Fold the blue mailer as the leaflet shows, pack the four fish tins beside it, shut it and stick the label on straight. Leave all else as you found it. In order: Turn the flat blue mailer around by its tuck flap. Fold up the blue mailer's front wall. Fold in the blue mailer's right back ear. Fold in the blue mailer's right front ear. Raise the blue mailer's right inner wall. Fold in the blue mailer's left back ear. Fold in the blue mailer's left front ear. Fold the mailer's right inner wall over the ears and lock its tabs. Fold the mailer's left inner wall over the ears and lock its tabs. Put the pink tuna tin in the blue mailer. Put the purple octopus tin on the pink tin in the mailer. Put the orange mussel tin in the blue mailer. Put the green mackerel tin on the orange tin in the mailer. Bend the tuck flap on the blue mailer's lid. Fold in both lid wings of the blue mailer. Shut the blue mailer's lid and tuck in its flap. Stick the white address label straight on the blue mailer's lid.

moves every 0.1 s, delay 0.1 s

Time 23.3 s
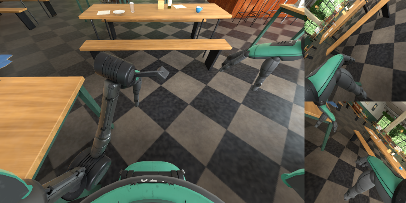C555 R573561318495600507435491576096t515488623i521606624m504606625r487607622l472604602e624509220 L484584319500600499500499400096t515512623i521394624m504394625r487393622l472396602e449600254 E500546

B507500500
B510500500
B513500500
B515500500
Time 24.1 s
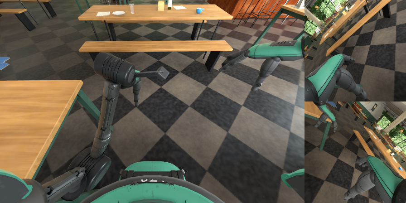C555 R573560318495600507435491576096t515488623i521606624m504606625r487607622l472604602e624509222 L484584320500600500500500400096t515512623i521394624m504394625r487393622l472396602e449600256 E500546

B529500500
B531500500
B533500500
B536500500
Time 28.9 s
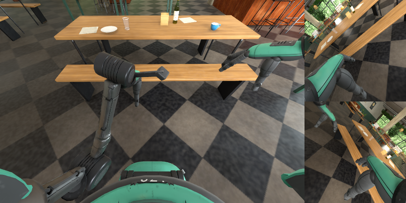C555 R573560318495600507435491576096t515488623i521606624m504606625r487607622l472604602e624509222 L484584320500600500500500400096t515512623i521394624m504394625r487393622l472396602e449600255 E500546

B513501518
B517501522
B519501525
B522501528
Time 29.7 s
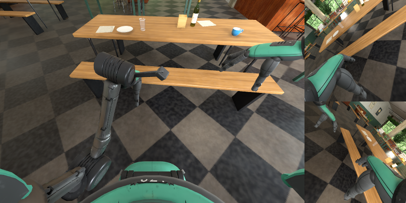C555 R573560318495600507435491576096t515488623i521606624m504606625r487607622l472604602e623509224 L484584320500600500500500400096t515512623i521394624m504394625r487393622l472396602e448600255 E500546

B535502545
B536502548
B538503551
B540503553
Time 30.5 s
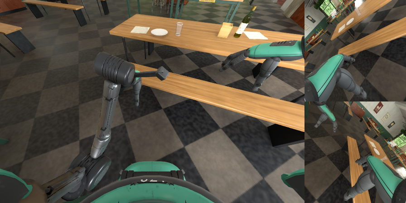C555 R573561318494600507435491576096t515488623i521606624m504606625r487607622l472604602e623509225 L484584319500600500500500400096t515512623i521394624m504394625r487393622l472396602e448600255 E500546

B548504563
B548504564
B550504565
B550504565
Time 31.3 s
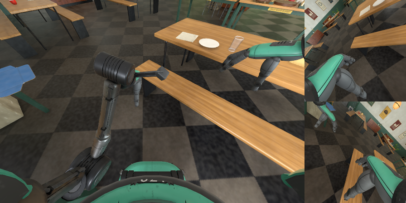C555 R573561318494600507435491576096t515488623i521606624m504606625r487607622l472604602e623509226 L484584320500600500500500400096t515512623i521394624m504394625r487393622l472396602e448600255 E500546

B550505566
B550504566
B549504565
B549504564
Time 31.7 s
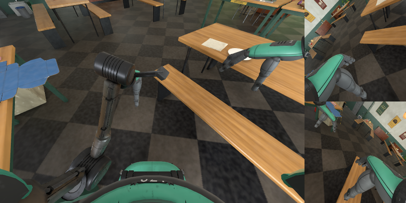C555 R573561318495600507435491576096t515488623i521606624m504606625r487607622l472604602e624509226 L484584320500600500500500400096t515512623i521394624m504394625r487393622l472396602e448600255 E500546

B548504562
B547504561
B545503559
B544503557
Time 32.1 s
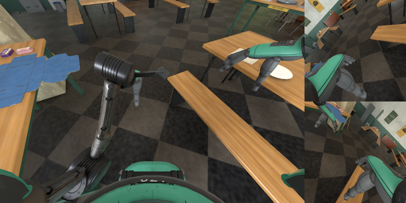C555 R573561318494600507435491576096t515488623i521606624m504606625r487607622l472604602e623509225 L484584319500600500500500400096t515512623i521394624m504394625r487393622l472396602e448600255 E500546

B542503555
B541503553
B538503551
B537502548
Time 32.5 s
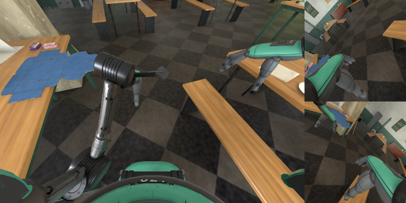C555 R573561318495600507435491576096t515488623i521606624m504606625r487607622l472604602e624509224 L484584320500600500500500400096t515512623i521394624m504394625r487393622l472396602e448600255 E500546

B534503545
B532502542
B529502539
B527501535
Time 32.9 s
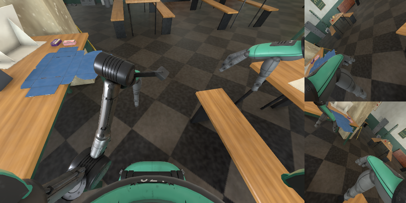C555 R573561318495600507435491576096t515488623i521606624m504606625r487607622l472604602e624509223 L484584319500600499500499400096t515512623i521394624m504394625r487393622l472396602e449600254 E500546

B525501532
B522501528
B519501525
B516501521
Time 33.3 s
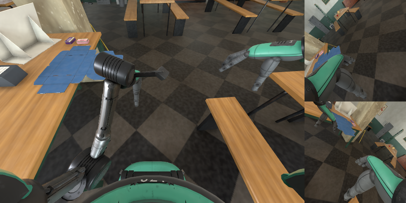C555 R573561318495600507435491576096t515488623i521606624m504606625r487607622l472604602e624509222 L484584319500600499500499400096t515512623i521394624m504394625r487393622l472396602e449600254 E500546

B513500518
B510500513
B507500509
B505501505
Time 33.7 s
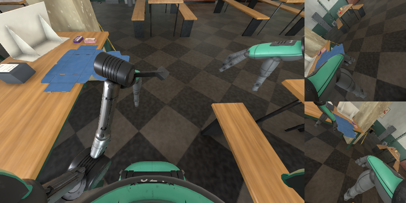C555 R573561318495600507435491576096t515488623i521606624m504606625r487607622l472604602e624509221 L484584319500600500500500400096t515512623i521394624m504394625r487393622l472396602e449600254 E500546

B503500503
B503499504
B507496508
B512494513
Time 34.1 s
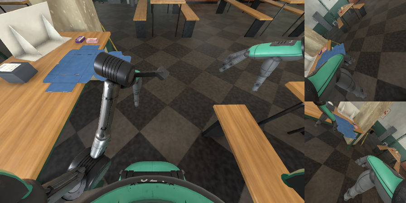C555 R573560318495600507435491576096t515488623i521606624m504606625r487607622l472604602e624509222 L484584320500600500500500400096t515512623i521394624m504394625r487393622l472396602e450600255 E500546

B517492518
B521491524
B526489529
B530487533
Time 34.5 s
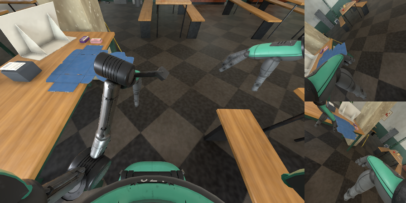C555 R573561318495600507435491576096t515488623i521606624m504606625r487607622l472604602e624509223 L484584320500600500500500400096t515512623i521394624m504394625r487393622l472396602e449600255 E500546

B534485537
B537484540
B540483544
B543482547
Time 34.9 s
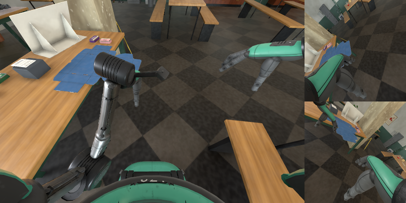C555 R573561318495600507435491576096t515488623i521606624m504606625r487607622l472604602e624509224 L484584320500600500500500400096t515512623i521394624m504394625r487393622l472396602e449600255 E500546

B546481550
B547480551
B548479553
B549479554
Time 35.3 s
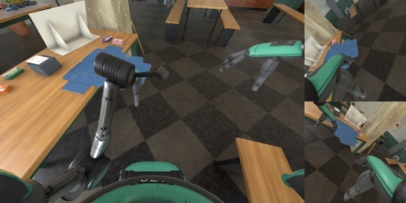C555 R573561318495600507435491576096t515488623i521606624m504606625r487607622l472604602e625509225 L484584320500600500500500400096t515512623i521394624m504394625r487393622l472396602e450600255 E500546

B550479554
B550480554
B549480553
B548480552
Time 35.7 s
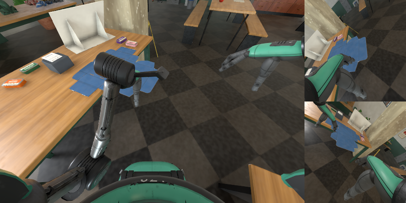C555 R573561318494600507435491576096t515488623i521606624m504606625r487607622l472604602e624509225 L484584320500600500500500400096t515512623i521394624m504394625r487393622l472396602e449600255 E500546

B546480550
B545481549
B542482546
B539483543
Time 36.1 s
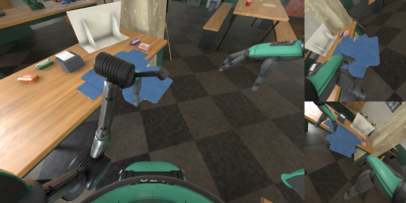C555 R573561318494600507435491576096t515488623i521606624m504606625r487607622l472604602e624509224 L484584320500600500500500400096t515512623i521394624m504394625r487393622l472396602e449600255 E500546

B535485539
B532486535
B528488530
B524489526
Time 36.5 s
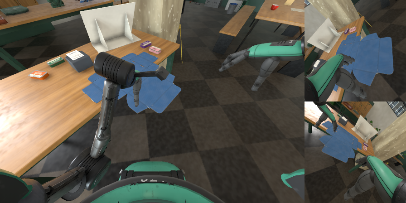C555 R573561318495600507435491576096t515488623i521606624m504606625r487607622l472604602e624509223 L484584319500600500500500400096t515512623i521394624m504394625r487393622l472396602e449600255 E500546

B520491522
B515493517
B510496511
B505498506
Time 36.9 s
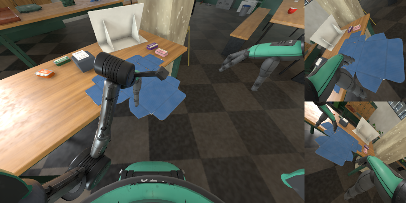C555 R573561318494600507435491576096t515488623i521606624m504606625r487607622l472604602e624509220 L484584319500600499500499400096t515512623i521394624m504394625r487393622l472396602e449600254 E500546

hold
hold
hold
hold
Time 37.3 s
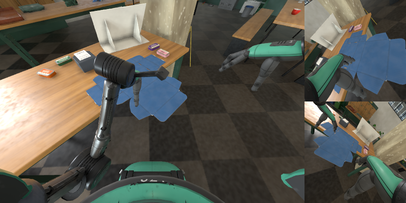C555 R573560318495600507435491576096t515488623i521606624m504606625r487607622l472604602e624509220 L484584320500600500500500400096t515512623i521394624m504394625r487393622l472396602e449600254 E500546

hold
B501498503
B504493511
B508487523
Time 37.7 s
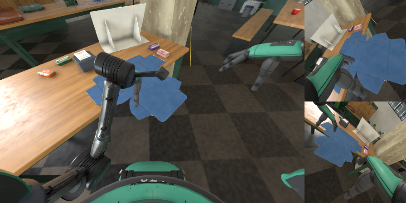C555 R573560318495600507435491576096t515488623i521606624m504606625r487607622l472604602e625509222 L484584320500600500500500400096t515512623i521394624m504394625r487393622l472396602e450600254 E500546

B512480535
B516473546
B520467555
B524462564
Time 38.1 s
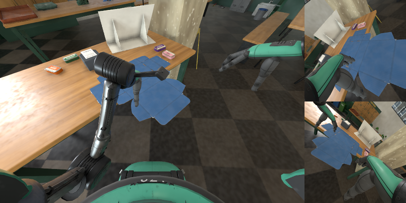C555 R573560318495600507435491576096t515488623i521606624m504606625r487607622l472604602e626509224 L484584320500600500500500400096t515512623i521394624m504394625r487393622l472396602e451600254 E500546

B527458572
B529454579
B531452583
B532451586
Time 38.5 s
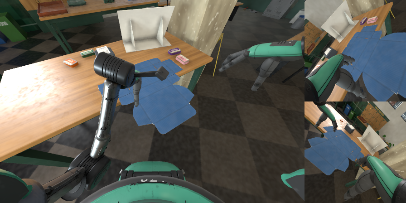C555 R573560318495600507435491576096t515488623i521606624m504606625r487607622l472604602e626509226 L484584320500600500500500400096t515512623i521394624m504394625r487393622l472396602e451600254 E500546

B533451587
B532451586
B531452582
B529455578
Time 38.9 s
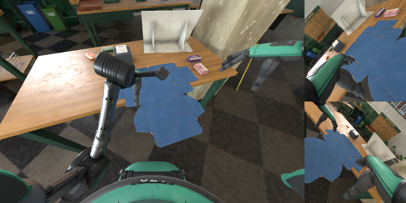C555 R573561318495600507435491576096t515488623i521606624m504606625r487607622l472604602e626509225 L484584320500600500500500400096t515512623i521394624m504394625r487393622l472396602e450600254 E500546

B527458572
B523463564
B519468554
B516474544
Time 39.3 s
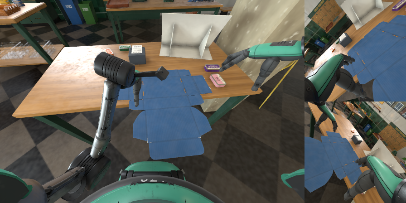C555 R573561318494600507435491576096t515488623i521606624m504606625r487607622l472604602e625509223 L483584319499600499500499400096t515512623i521394624m504394625r487393622l472396602e449600253 E500546

B512480534
B507487522
hold
hold
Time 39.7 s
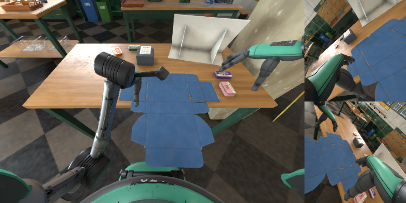C555 R573561318494600506435491576096t515488623i521606624m504606625r487607622l472604602e623509220 L484584319499600499500499400096t515512623i521394624m504394625r487393622l472396602e449600253 E500546

hold
hold
hold
hold
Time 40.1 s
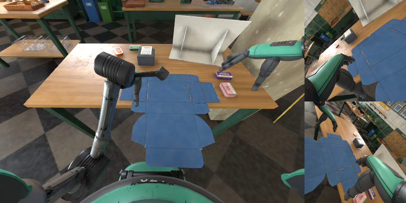C555 R573560318495600507435491576096t515488623i521606624m504606625r487607622l472604602e624509221 L484584320500600500500500400096t515512623i521394624m504394625r487393622l472396602e450600254 E500546

hold
hold
hold
Lt517491502i501493497m500497500r500499500
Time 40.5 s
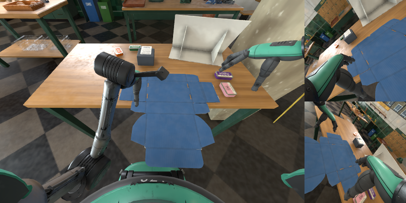C555 R573560318495600507435491576096t515488623i521606624m504606625r487607622l472604602e624509220 L484584320500600500500500400096t515512623i521394624m504394625r487393622l472396602e449600254 E500546

Lt548461497i503480490m500484497r499492497l499498499
Lt559431479i504471482m500471491r498479491l496494496
Lt537413459i505470476m500463482r497475486l492488490
Lt498422456i503479481m501471481r496474482l491486488
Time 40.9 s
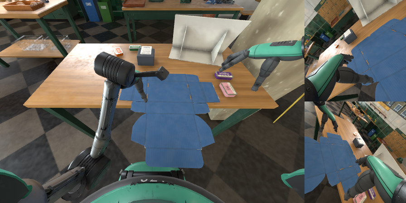C555 R573561318495600507435491576096t515488623i521606624m504606625r487607622l472604602e624509220 L484584320500600500500500400077t573462613i524371611m504370620r486378616l469392600e449600254 E500546

Lt481452471i502491490m501486489l492487487
Lt483480489i501497496m500494494r499494495l496495494
Lt490495500i501501501m500506506r500502502l498498497
Lt492505509i502509509m500547522r501524515l500508506
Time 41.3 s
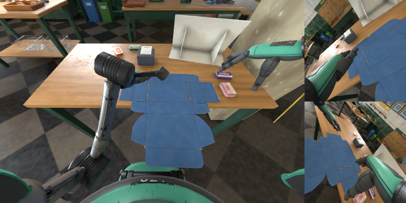C555 R573561318495600507435491576096t515488623i521606624m504606625r487607622l472604602e624509220 L484584320500600500500500400031t561400576i527360601m504349604r483359602l461381590e449600254 E500546

Lt488513514i502517514m500597504r504577512l506543515
Lt480519515i502520514m501598455r507598472l514576493
Lt481515509i501517510m502558442r506571440l515569459
Lt485506502i501509504r503525447l516533452
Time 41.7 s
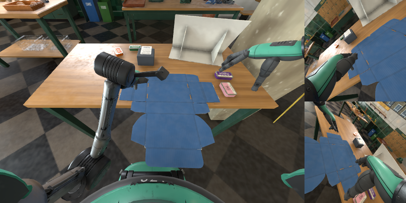C555 R573561318495600507435491576096t515488623i521606624m504606625r487607622l472604602e624509220 L484584320500600500500500400000t543415593i529382618m505457590r489454598l466449598e449600254 E500546

Lt494503499m500501489l505504470
Lt498503501i500500499m500500493l500500492
Lt500501499i500499499r500500498l500500497
Rt518509502i501507497m500503500r500501500 Lt500502501l500500498
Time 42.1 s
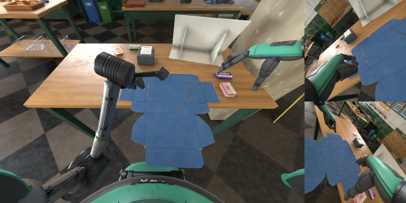C555 R573561318495600507435491576096t515488623i521606624m504606625r487607622l472604602e624509220 L484584320500600500500500400000t533420594i529392623m506460566r490463560l478463557e449600254 E500546

Rt548539497i502520490m500516497r499508497l499502499
Rt559569479i504529482m500529491r498521491l496506496 Li500497498
Rt536587459i505530476m500537482r497525486l492512490 Ll500499499
Rt497578456m500529481r496526482l491514488
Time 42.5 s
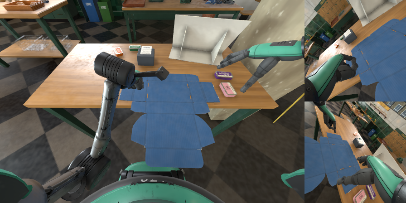C555 R573561318495600507435491576077t573538613i524629611m504630620r486622616l469608600e624509220 L484584320500600500500500400000t533421594i528393624m506460564r490463558l478463555e449600254 E500546

Rt481548471l492513487
Rt484521486i500503496m501506494r499506495l496505494
Rt491506498i501498502m501493506r500498502l498502497
Rt494495509i502492507m500447524r501476515l500492506
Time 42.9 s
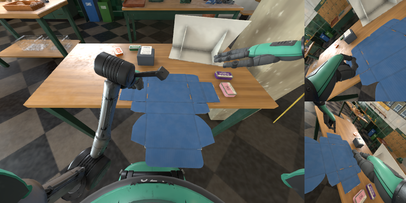C555 R573561318495600507435491576031t562600576i526640602m504652604r483642601l461620589e624509220 L484584320500600500500500400000t533422595i528394624m506460564r490463558l478462554e449600254 E500546

Rt489487515i503484512m500400502r504423512l506457515
Rt480481516i502477514m501404458r507402472l514424492
Rt480484509i501484509m502445442r506429440l516431458
Rr503475447l515468450
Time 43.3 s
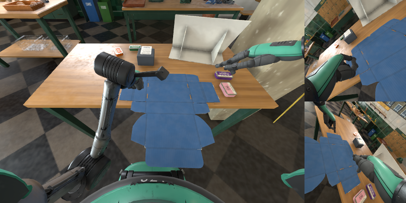C555 R573561318495600507435491576000t543586593i529615620m505543591r489546598l467551597e624509220 L484584320500600500500500400000t533422595i528394624m506460564r490463558l478462554e449600254 E500546

Rt493496501i500498500l506496472
Rt498497501i500502499m500500493l499501491
Rm500501495r500500498l499500498
R499500500500499500500i501504498l500500498
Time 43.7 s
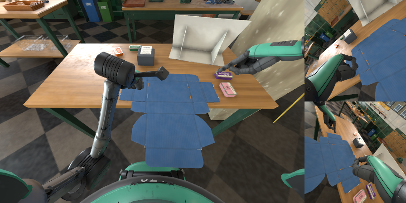C555 R573560318495600507435491576000t533579595i528607624m505539568r490537560l479537557e624509220 L484584320500600500500500400000t533422595i528394624m506460564r490463558l478462554e449600254 E500546

R495502501500497500500t500499500
R490503502500494501500
R486505504500491502500e505513514
R482507505501488503500e506518517
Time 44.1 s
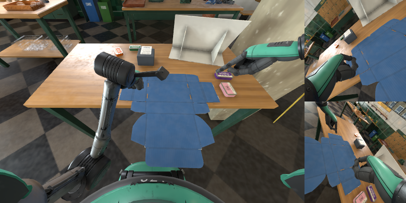C555 R571561319494600507433491573000t533578595i529607624m505540564r490537558l478537555e625511222 L484584320500600500500500400000t533422595i528394624m506460564r490463558l478462554e449600254 E500546

R479509505501486505500e506524521
R476508505502484507500e506533523
R476509504503483508500e505538521
R478509504504483510500
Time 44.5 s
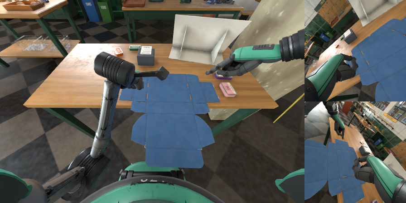C555 R562564321485599506419484557000t533578595i529607624m505540564r490537558l478537555e627524232 L484584319500600500500500400000t533422595i528394624m506460564r490463558l478462554e449600254 E500546

R482510504505484513500e500551515
R487511504507486515500e496556509
R495514502508489516500e492559501
R503516501508492517500e488561493
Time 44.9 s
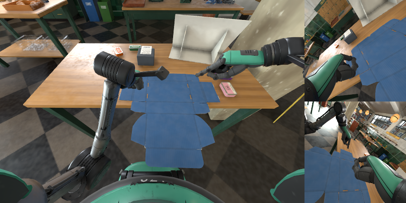C555 R555568322469595508413469539000t533578595i529607624m505540564r490537558l478537555e627540236 L484584320500600500500500400000t533422595i528394624m506460564r490463558l478462554e449600254 E500546

R512520498508496517500e483560485
R520523496508500517500e479557476
R528529491508503516500e475552469
R534533486507506514500e472545464
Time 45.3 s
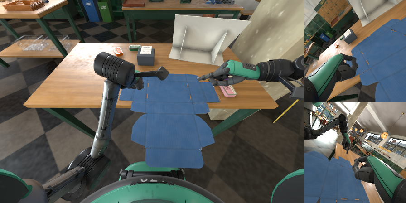C555 R560576322445582517423442528000t533578595i529607624m505540564r490537558l478537555e618569227 L484584320500600500500500400000t533422595i528394624m506460564r490463558l478462554e449600254 E500546

R538536481507509512500e470537460
R539539475506511510500e470530458
R539539470504512508500
R537537467503512506500
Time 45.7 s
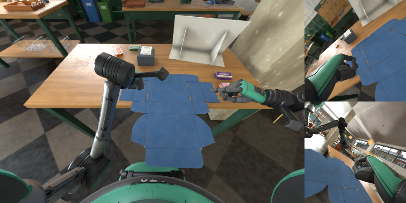C555 R573589316436570531437429530000t533578595i529607624m505540564r490537558l478537555e609580215 L484584320500600500500500400000t533422595i528394624m506460564r490463558l478462554e449600254 E500546

R533532467502512504500
R527528468502510502500
R522523471501508501500
R516517477500506500500
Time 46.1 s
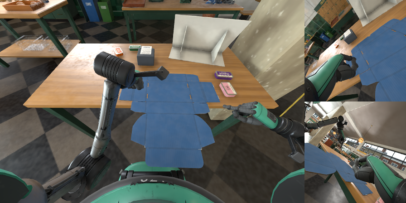C555 R588603301438564546448423538000t533578595i529607624m505540564r490537558l478537555e596585198 L484584320500600500500500400000t533422595i528394624m506460564r490463558l478462554e449600254 E500546

R510510486499504500500
R504504494
R501501498500501500500
hold
